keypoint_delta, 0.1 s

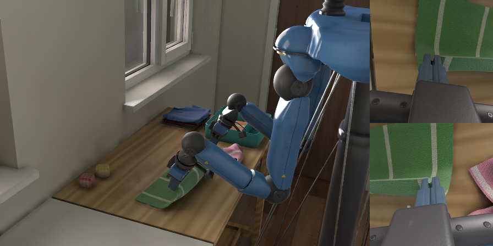R 130 773 1576, -43 90 -6, 33 22 92, 4. L -5 772 1291, -25 89 37, 50 -21 84, 4. Base. Camera 875, 2 39 92, 100 -4 0

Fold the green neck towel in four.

R490507507505504505502501496 L486507506503502494508501501 B500500500
